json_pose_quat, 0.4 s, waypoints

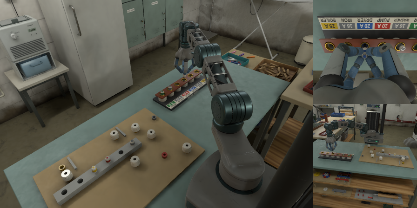R 626 -416 118, 0 0 -100, 72 70 0, 15, tips 0 -18 155, 17 0 154, 0 16 154, -17 0 155. Base. Camera -34 474 771, 56 -54 -64, -72 -69 -4
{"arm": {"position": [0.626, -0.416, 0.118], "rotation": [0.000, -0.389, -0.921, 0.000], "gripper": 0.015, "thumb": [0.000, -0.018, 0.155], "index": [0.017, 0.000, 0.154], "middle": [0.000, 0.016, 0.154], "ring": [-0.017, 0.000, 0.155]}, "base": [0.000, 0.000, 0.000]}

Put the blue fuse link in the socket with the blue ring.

{"arm": {"position": [0.628, -0.416, 0.097], "gripper": 0.000, "thumb": [0.000, -0.012, 0.152], "index": [0.007, 0.000, 0.149], "middle": [0.000, 0.006, 0.149], "ring": [-0.006, 0.000, 0.149]}}
